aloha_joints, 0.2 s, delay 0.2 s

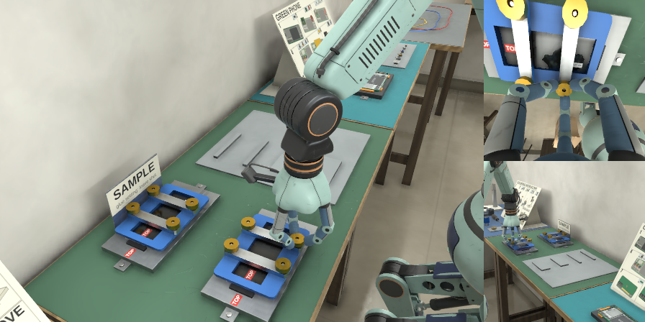R joints -46 18 110 -12 44 168, 296 323 54, 0 -1 -100, -39 -92 1, 21, tips 0 -19 145, 16 9 145, -15 10 145. Torso joints 146. Base. Camera 137 805 554, 40 -73 -56, -88 -47 -2
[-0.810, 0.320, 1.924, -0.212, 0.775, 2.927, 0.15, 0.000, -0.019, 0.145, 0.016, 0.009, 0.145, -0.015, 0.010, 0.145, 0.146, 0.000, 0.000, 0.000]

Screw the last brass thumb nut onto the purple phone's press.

[-0.811, 0.318, 1.927, -0.218, 0.772, 2.302, 0.16, 0.000, -0.020, 0.145, 0.017, 0.009, 0.145, -0.016, 0.011, 0.145, 0.146, 0.000, 0.000, 0.000]
